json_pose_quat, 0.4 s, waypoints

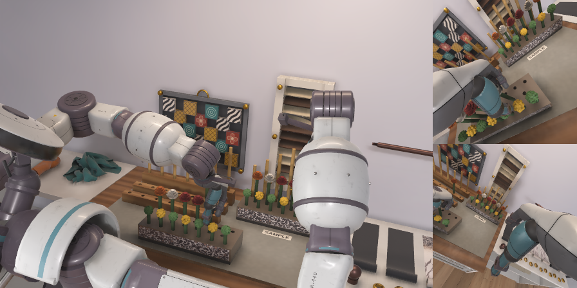R 488 -627 370, 0 0 -100, 100 0 0, 119, tips 21 -14 152, 30 130 154, 6 130 155. L 590 -318 134, -6 10 -99, -100 1 6, 45, tips 21 -26 153, 33 -90 154, 9 -91 155. Base. Camera -540 -725 860, 87 31 -38, 36 -93 5
{"right": {"position": [0.488, -0.627, 0.370], "rotation": [0.000, -0.707, -0.707, 0.000], "gripper": 0.119, "thumb": [0.021, -0.014, 0.152], "index": [0.030, 0.130, 0.154], "middle": [0.006, 0.130, 0.155]}, "left": {"position": [0.590, -0.318, 0.134], "rotation": [0.014, -0.703, 0.709, 0.054], "gripper": 0.045, "thumb": [0.021, -0.026, 0.153], "index": [0.033, -0.090, 0.154], "middle": [0.009, -0.091, 0.155]}, "base": [0.000, 0.000, 0.000]}

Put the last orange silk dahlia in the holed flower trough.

{"left": {"position": [0.598, -0.314, 0.201], "gripper": 0.046, "thumb": [0.021, -0.025, 0.153], "index": [0.033, -0.090, 0.153]}}
